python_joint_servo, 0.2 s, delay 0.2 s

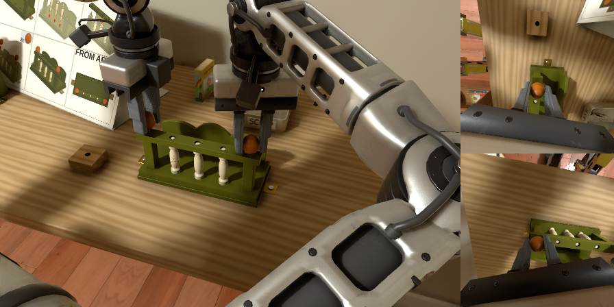R joints 108 31 -85 91 -74 103 -151, 449 -120 115, 0 0 -100, -55 84 0, 26. L joints 139 15 -124 93 -42 76 150, 415 51 117, 0 0 -100, 100 5 0, 26. Torso joints 235. Base. Camera 24 -313 471, 68 37 -63, 49 -87 2
right.servo_j([1.879, 0.542, -1.486, 1.586, -1.297, 1.804, -2.633])
right.gripper.move(0.026)
left.servo_j([2.425, 0.257, -2.161, 1.625, -0.741, 1.322, 2.626])
left.gripper.move(0.026)
torso.move(0.235)
base.move(0.000, 0.000, 0.000)

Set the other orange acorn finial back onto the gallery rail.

right.servo_j([1.871, 0.546, -1.489, 1.595, -1.303, 1.795, -2.630])
right.gripper.move(0.016)
left.servo_j([2.414, 0.256, -2.168, 1.638, -0.752, 1.301, 2.632])
left.gripper.move(0.001)
